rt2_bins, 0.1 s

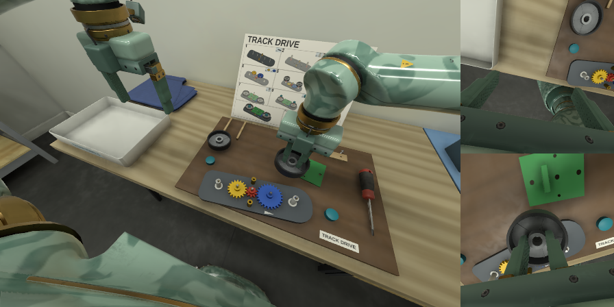R 453 -37 109, 1 0 -100, -16 -99 -1, 25. L 388 310 236, 0 0 -100, 0 -100 0, 110. Base. Camera 176 28 426, 59 23 -78, 36 -93 0

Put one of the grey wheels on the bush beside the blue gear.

0 116 122 126 128 128 133 254 128 128 128 128 128 128 0 128 128 128
